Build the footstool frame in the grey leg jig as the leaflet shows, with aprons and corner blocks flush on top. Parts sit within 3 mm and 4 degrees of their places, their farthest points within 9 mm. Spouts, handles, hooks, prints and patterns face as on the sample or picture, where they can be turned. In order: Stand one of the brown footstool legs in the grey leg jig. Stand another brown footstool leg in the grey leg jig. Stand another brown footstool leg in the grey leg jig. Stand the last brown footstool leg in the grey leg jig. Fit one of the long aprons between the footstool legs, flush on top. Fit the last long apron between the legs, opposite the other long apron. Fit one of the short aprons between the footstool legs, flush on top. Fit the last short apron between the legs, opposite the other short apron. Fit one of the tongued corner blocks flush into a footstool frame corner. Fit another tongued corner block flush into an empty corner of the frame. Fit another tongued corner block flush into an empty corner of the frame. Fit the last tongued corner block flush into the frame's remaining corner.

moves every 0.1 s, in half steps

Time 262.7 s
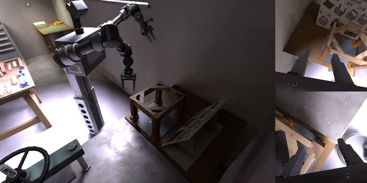C540 R476666452495591459400498508070e461561440 L530605544552573455434500424045e478557634

done
